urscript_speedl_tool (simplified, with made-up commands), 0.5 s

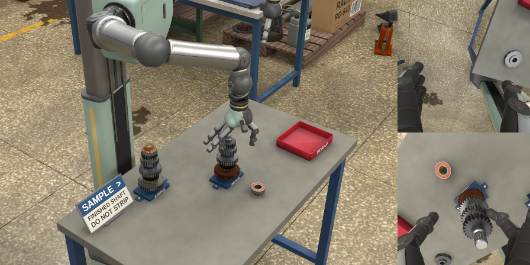R 131 1063 1511, 0 100 0, -97 1 -25, 81, tips 0 -53 145, 23 103 129, 0 46 146, -23 102 129. L 300 943 2131, -1 100 0, -43 0 -91, 126, tips 0 76 145, 23 -74 147, 0 -74 147, -23 -74 147. Base. Camera 2048, 0 56 83, 100 0 0

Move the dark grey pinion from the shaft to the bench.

right: speedl(in_tool([-0.050, 0.042, 0.000, 0.01, 0.00, 0.30]), a=5)
right: rq_move(104)
right: set_thumb([0.000, 0.002, 0.001])
right: set_index([0.000, -0.001, 0.000])
right: set_middle([0.000, -0.005, 0.001])
right: set_ring([0.000, 0.000, -0.001])
left: speedl(in_tool([0.000, -0.001, 0.000, 0.00, 0.00, 0.00]), a=5)
left: rq_move(0)
left: set_thumb([0.000, 0.000, 0.000])
left: set_index([0.000, 0.000, 0.000])
left: set_middle([0.000, 0.000, 0.000])
left: set_ring([0.000, 0.000, 0.000])
set_base([0.000, 0.000, 0.000])
